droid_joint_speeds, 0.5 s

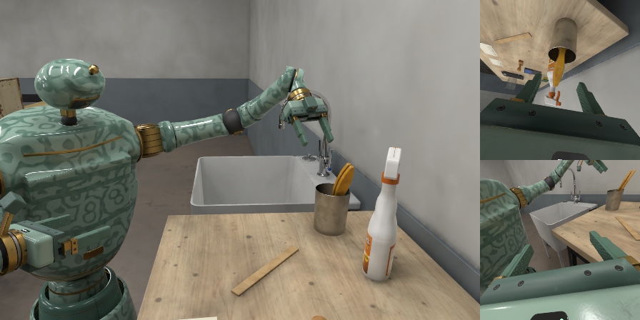R joints 53 48 -24 114 -71 85 -81, 437 -124 1031, -20 97 -16, 98 21 6, 110. L joints 116 68 -66 77 129 -97 11, 620 451 1131, 64 -32 -70, 48 88 4, 69. Torso joints 201. Camera 1047 -358 1356, -63 72 -31, 75 66 1

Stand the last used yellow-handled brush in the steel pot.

[0.00, 0.00, 0.00, 0.00, 0.00, 0.00, 0.00, 0.00, 0.04, 0.00, 0.00, -0.01, 0.03, -0.09, 0.04, 0.37, 0.000]
